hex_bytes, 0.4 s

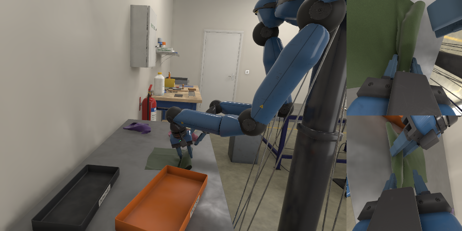R 118 382 1040, -57 69 -45, -79 -61 6, 46. L 84 433 955, 30 93 24, 96 -29 -8, 37. Base. Camera 469, 1 24 97, 100 -5 0

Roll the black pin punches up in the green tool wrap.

8137C686D64881A70F82181E7B77835377FD73BB9E800800800
